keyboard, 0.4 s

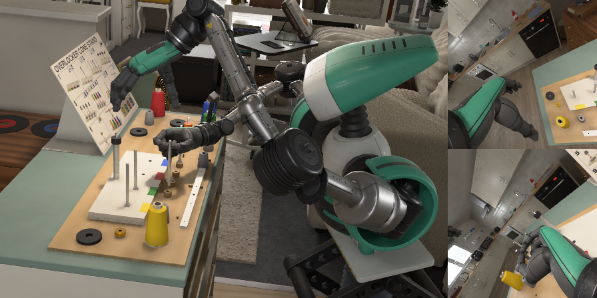R -94 616 1284, -14 0 -99, -99 4 14, 0, tips 18 36 106, 19 53 108, 7 45 63, -10 43 56, -22 42 51. L -124 411 1064, 0 100 0, 99 0 15, 96, tips 15 12 123, 21 -106 124, 4 -106 125, -13 -107 122, -28 -104 102. Base. Camera 1627, 3 43 90, 100 -8 0

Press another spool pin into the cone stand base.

R> f6
